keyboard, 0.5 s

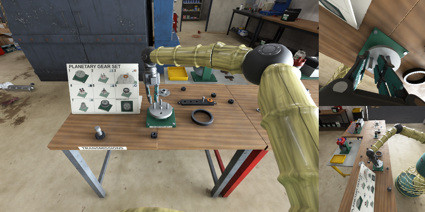R -37 473 629, 5 95 -30, 96 4 29, 24. Base. Camera 1448, 0 64 77, 100 0 0

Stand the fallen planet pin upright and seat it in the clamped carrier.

> d2 r21 s5 i14 e2 j3
